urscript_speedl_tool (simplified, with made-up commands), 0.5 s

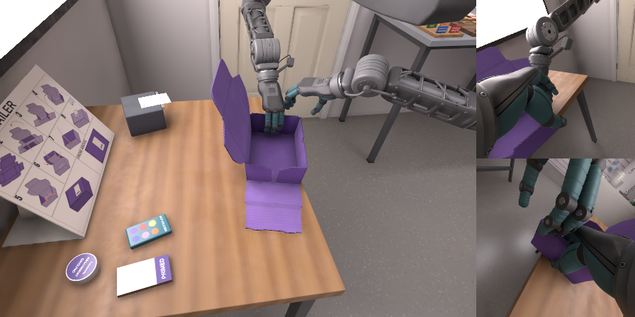R 122 522 700, 0 100 0, 17 0 -99, 5, tips 16 48 121, 21 70 125, 4 67 124, -13 65 121. L 206 449 703, -10 95 31, 88 23 -42, 52, tips 15 -13 125, 21 -80 126, 4 -81 125, -14 -86 123. Base. Camera 1275, 2 69 72, 100 -2 0

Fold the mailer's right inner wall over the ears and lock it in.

right: speedl(in_tool([0.000, -0.002, -0.001, 0.00, 0.00, -0.21]), a=5)
right: rq_move(255)
right: set_thumb([0.001, 0.012, -0.007])
right: set_index([0.000, -0.009, -0.002])
right: set_middle([0.000, -0.002, -0.001])
right: set_ring([0.000, 0.000, 0.000])
left: speedl(in_tool([0.000, 0.000, -0.001, 0.00, 0.00, 0.00]), a=5)
left: rq_move(116)
left: set_thumb([0.000, 0.000, 0.000])
left: set_index([0.000, 0.000, 0.000])
left: set_middle([0.000, 0.000, 0.000])
left: set_ring([0.001, 0.003, 0.000])
set_base([0.000, 0.000, 0.000])
